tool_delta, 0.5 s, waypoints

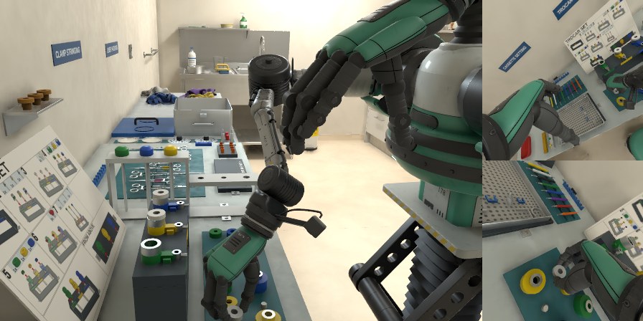R -4 448 548, 0 100 0, -81 0 -59, 22, tips 14 25 124, 23 62 125, 7 63 125, -10 40 63, -21 39 57. L 111 104 392, 0 100 0, 99 0 11, 96, tips 15 12 123, 21 -106 124, 4 -106 125, -13 -107 122, -28 -104 102. Base. Camera 483, 1 32 95, 100 -2 0

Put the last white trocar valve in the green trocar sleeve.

R491504417500500510483t501507499i500496499m499496500r500501496l500502496 L500500500 B500500500
